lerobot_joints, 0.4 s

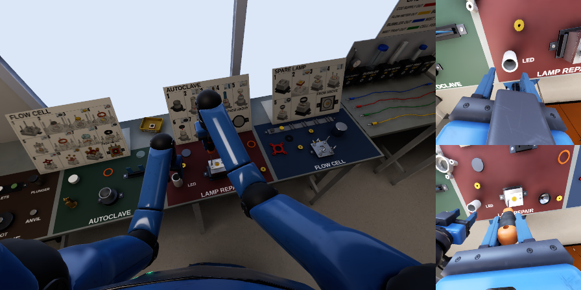R joints -30 37 75 0 -111 -170, 564 57 246, 0 0 -100, 33 -95 0, 32. L joints 0 10 92 0 -102 -2, 496 214 112, 0 1 -100, -4 -100 -1, 56. Torso joints 845. Base. Camera 102 4 910, 57 3 -82, 6 -100 0
{"right_j1.pos": -29.5, "right_j2.pos": 36.6, "right_j3.pos": 74.6, "right_j4.pos": -0.2, "right_j5.pos": -111.1, "right_j6.pos": -169.5, "right_grip.pos": 34, "left_j1.pos": -0.5, "left_j2.pos": 9.7, "left_j3.pos": 92.0, "left_j4.pos": -0.4, "left_j5.pos": -101.6, "left_j6.pos": -2.2, "left_grip.pos": 59, "t1.pos": 845.0, "forward.pos": 0.0, "left.pos": 0.0, "turn_left.pos": 0.0}

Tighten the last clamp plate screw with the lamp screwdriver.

{"right_j1.pos": -29.6, "right_j2.pos": 36.8, "right_j3.pos": 72.6, "right_j4.pos": -0.1, "right_j5.pos": -109.7, "right_j6.pos": -138.2, "right_grip.pos": 0, "left_j1.pos": -0.4, "left_j2.pos": 9.9, "left_j3.pos": 91.7, "left_j4.pos": -0.4, "left_j5.pos": -101.6, "left_j6.pos": -2.2, "left_grip.pos": 59, "t1.pos": 844.9, "forward.pos": 0.1, "left.pos": -0.1, "turn_left.pos": 0.0}
